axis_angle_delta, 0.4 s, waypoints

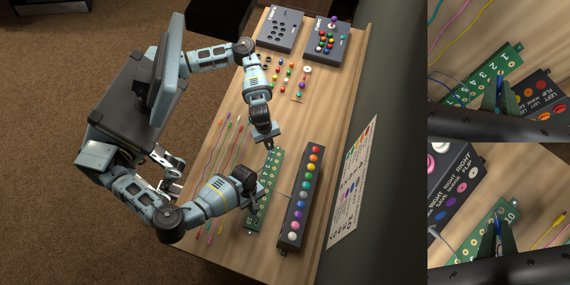R 599 -150 111, 32 -17 -93, -60 -80 -6, 11. L 576 145 115, 34 -5 -94, 77 59 24, 10. Base. Camera 612 -593 1396, -18 45 -87, 93 36 -1

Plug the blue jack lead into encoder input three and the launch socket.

right position: 3.8 6.1 0.6; rotation: 0.05 -0.06 1.00 22.7; gripper: 0.1
left position: 2.8 -3.2 1.3; rotation: -0.75 -0.48 0.44 26.2; gripper: 0.0
base: 0.0 0.0 0.0
